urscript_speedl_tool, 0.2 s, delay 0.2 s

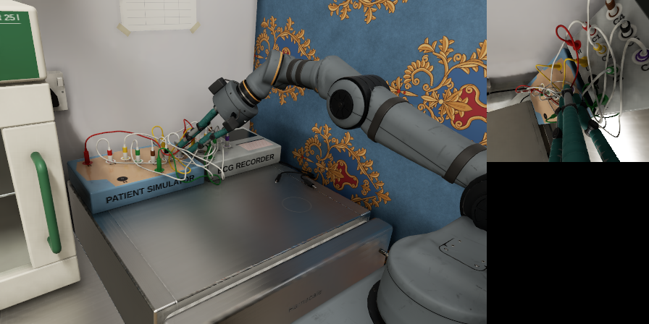R -124 358 892, -71 69 14, 54 40 75, 20. Camera 451, 2 41 91, 100 -5 0

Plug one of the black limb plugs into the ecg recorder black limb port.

speedl(in_tool([-0.001, 0.023, -0.122, -0.36, -0.09, 0.60]), a=5)
rq_move(215)
